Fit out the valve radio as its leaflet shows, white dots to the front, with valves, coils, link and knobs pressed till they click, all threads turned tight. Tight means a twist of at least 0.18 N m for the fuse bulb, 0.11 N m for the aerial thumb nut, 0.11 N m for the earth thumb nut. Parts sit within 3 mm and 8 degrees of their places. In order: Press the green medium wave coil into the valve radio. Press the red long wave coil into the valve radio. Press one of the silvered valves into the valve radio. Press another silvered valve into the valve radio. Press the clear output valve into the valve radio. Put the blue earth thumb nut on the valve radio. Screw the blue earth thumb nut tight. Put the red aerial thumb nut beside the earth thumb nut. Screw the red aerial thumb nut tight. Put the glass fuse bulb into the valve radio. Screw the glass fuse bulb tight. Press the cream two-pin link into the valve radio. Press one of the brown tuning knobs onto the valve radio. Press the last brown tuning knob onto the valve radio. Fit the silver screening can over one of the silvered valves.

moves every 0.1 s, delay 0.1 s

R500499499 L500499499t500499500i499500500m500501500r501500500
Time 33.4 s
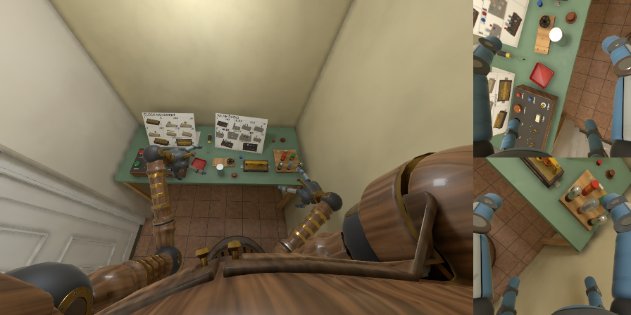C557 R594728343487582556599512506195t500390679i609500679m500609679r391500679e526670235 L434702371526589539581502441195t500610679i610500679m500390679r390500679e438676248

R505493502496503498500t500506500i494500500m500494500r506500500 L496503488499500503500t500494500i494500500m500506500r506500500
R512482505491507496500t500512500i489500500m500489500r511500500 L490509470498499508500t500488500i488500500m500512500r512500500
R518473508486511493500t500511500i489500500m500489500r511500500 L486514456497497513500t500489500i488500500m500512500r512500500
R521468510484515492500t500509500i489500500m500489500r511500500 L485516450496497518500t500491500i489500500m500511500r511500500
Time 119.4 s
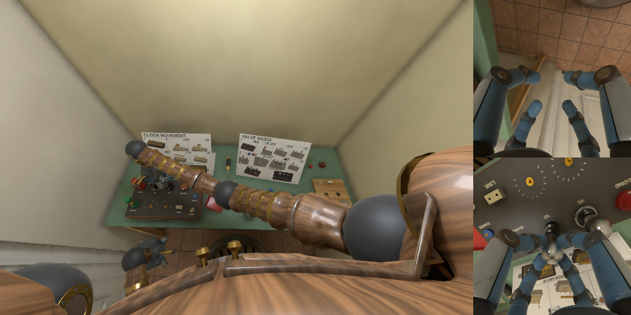C557 R402704343502600498466502594030t500475678i525500678m500524678r476500679e496645302 L399741259482598512578522442059t500540679i539500679m500461679r461500679e459649161

R501504500
hold
R501498499
hold
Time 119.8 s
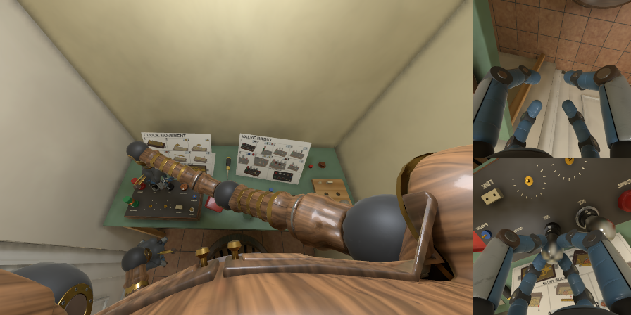C557 R402706344502600498466502594030t500475678i525500678m500524678r476500679e496645302 L399741259482598512578522442059t500540679i539500679m500461679r461500679e459649161

R501500499
R501505499
R502510499
R502511499
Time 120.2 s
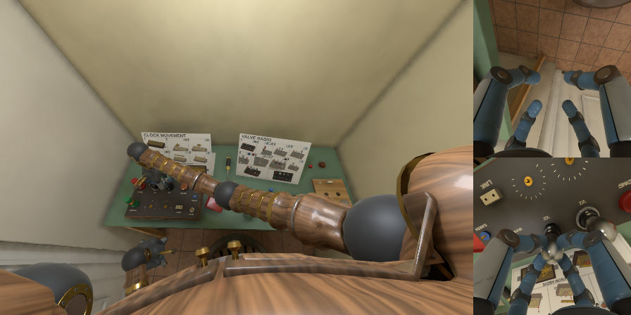C557 R402707343502600498466502594030t500475678i525500678m500524678r476500679e496645301 L399741259482598512578522442059t500540679i539500679m500461679r461500679e459649161

R502512499
R502513499t500516492i478500488m500476487r525500486
R501511499
R501506499
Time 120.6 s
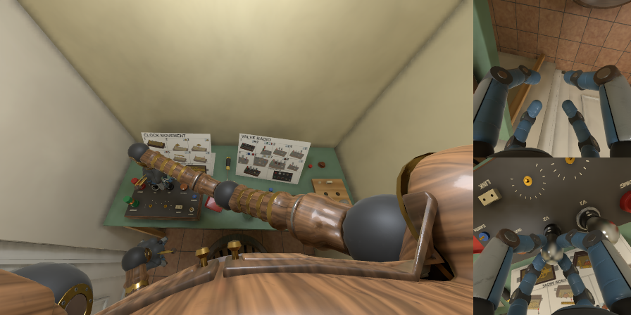C557 R401708344501600499466502594029t500475678i524500678m500524678r476499679e495645302 L398741260482598512578522442059t500540679i539500679m500461679r461500679e458649162

R501500499
R501497499
R501496499
hold
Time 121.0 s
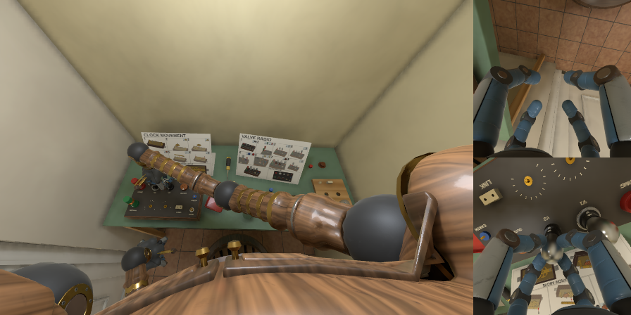C557 R402707343502600498466502594030t500474679i525500678m500524678r476499679e496645301 L399741259482598512578522442059t500540679i539500679m500461679r461500679e459649161

R501496499
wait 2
Rt500509496i488500494m500487494r513500493
Rt500501500i499500500m500499500r501500500
Rt500499500i501500500m500501500r499500500
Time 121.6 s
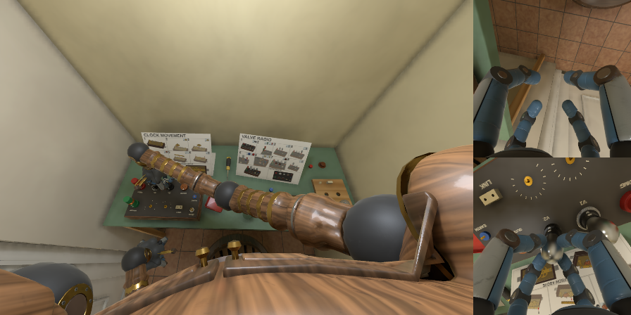C557 R402707343502600498466502594031t500474679i525500678m500524679r476499679e496645301 L399740259482598512578522442059t500540679i539500679m500461679r461500679e459649161

Rt500499500i502500500m500501500r499500500
Rt500498499i502500499m500502499r499500499
Rt500498499i503500500m500502499r499500499
Rt500492500i509500501m500509500r490500499
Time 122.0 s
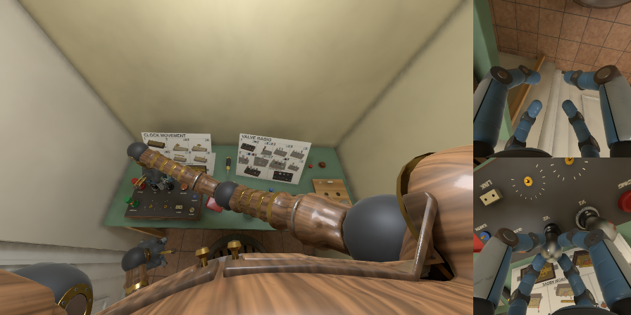C557 R402707343501600499466502594035t500472679i527500678m500526679r473499680e496645301 L399741259482598512578522442059t500540679i539500679m500461679r461500679e459649161

Rt500489500i512500501m500513500r485500499
Rr488500499
Rr494500500
hold
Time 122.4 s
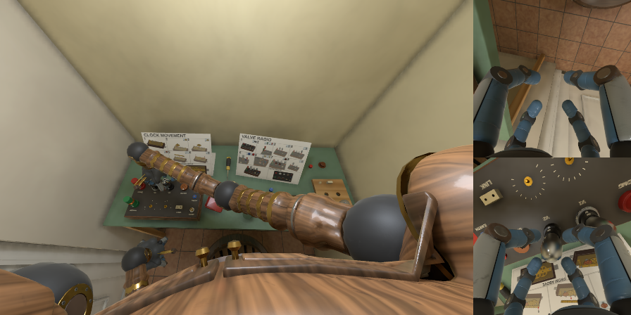C557 R402707343501600498466502594057t500461679i538500679m500538678r460499678e496645301 L399741259482598512578522442059t500540679i539500679m500461679r461500679e459649161

hold
hold
Re495500492
Re492501486
Re492501485
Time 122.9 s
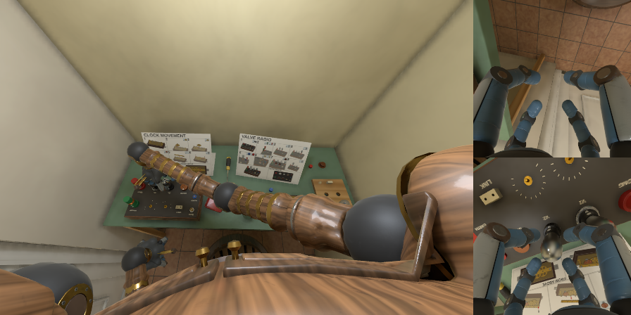C557 R402707343501600498466502594060t500460679i539500679m500540678r460499679e495646300 L399741259482598512578522442059t500540679i539500679m500461679r461500679e459649161

Re492500486
Re491499486
Re491498486
Re491498487
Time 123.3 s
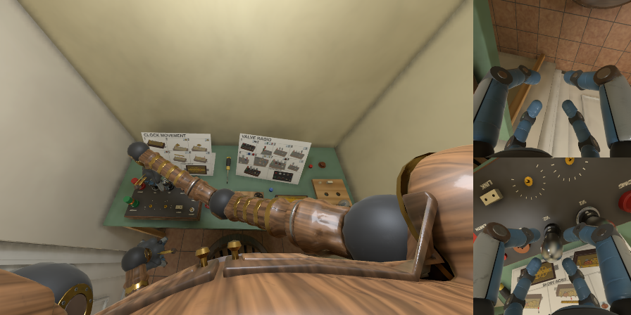C557 R402707343501600498466502594060t500460679i539500679m500540678r460499679e492646294 L399741259482598512578522442059t500540679i539500679m500461679r461500679e459649161

Re491498487
Re491497487
Re491496487
Re490496487
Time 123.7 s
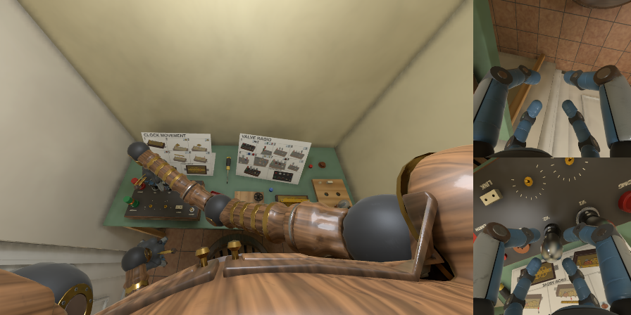C557 R402707344501600498466502594060t500460679i539500679m500540678r460499679e489645288 L399741259482598512578522442059t500540679i539500679m500461679r461500679e459649161

Re490496487
Re490495487
Re490494487
Re490493488
